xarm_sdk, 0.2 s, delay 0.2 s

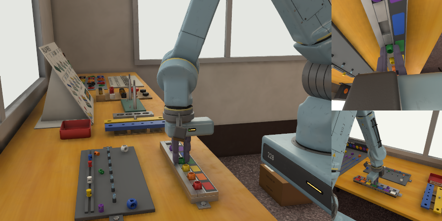R 451 7 34, 0 0 -100, -100 0 0, 13. Base. Camera 626 693 321, -20 -95 -24, -98 21 -1
arm.set_servo_cartesian([451.4, 7.2, 33.6, -179.8, 0.0, -90.0])
arm.set_gripper_position(157)
base.move(0.0, 0.0, 0.0)

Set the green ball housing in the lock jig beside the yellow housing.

arm.set_servo_cartesian([451.4, 7.2, 33.6, -179.8, 0.0, -89.9])
arm.set_gripper_position(337)
base.move(0.0, -0.1, 0.0)
